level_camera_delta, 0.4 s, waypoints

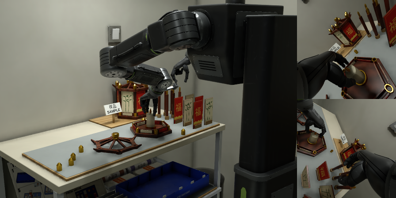R 158 284 1697, 4 100 6, -98 3 17, 34, tips 13 16 105, 20 62 105, 5 62 105, -8 34 55, -18 33 50. L 8 401 1522, -2 100 7, 58 7 -81, 46, tips 13 -13 105, 19 -72 106, 3 -72 107, -8 -34 55, -18 -33 50. Base. Camera 507, 0 22 98, 100 0 0

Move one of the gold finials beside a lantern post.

R374591467516554497501t500500500i500500500m500500500r500500501l500499500 L414410397496537501509t499508499i501499499m502498499r500500499l500500501 B500500500
